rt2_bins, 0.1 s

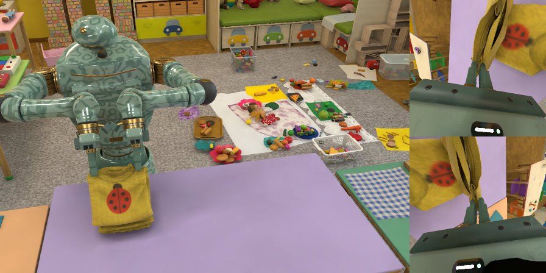R 641 -48 953, 56 1 -83, 83 0 56, 6. L 645 89 954, 57 0 -82, -82 -1 -57, 7. Base. Camera 1599 106 1683, -82 17 -55, 21 98 -1

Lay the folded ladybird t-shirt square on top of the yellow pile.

0 122 128 124 128 123 128 254 122 128 125 128 123 128 241 128 128 128
